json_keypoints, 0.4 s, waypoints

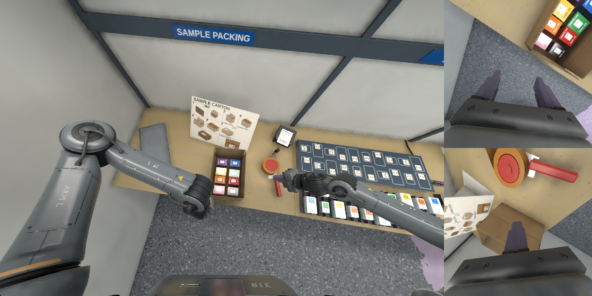R 372 -276 1015, 30 41 -86, -82 -34 -45, 0. L 235 79 1064, 0 0 -100, 21 -98 0, 71. Base. Head 0 67. Camera 218 0 1764, 39 0 -92, 0 -100 0
{"right": {"points": [336.4, -325.5, 1118.5, 380.4, -272.8, 1019.6, 363.9, -279.7, 1010.6]}, "left": {"points": [235.0, 78.4, 1183.9, 244.5, 34.5, 1063.7, 225.1, 123.2, 1064.0]}, "base": [0.0, 0.0, 0.000], "head": [0.001, 1.170]}

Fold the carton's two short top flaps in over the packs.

{"right": {"points": [336.8, -313.0, 1123.3, 382.3, -261.8, 1024.3, 365.4, -267.7, 1015.4]}, "left": {"points": [245.7, 76.2, 1183.8, 256.7, 29.1, 1064.2, 232.5, 120.8, 1063.5]}, "base": [0.2, 0.0, 0.000]}
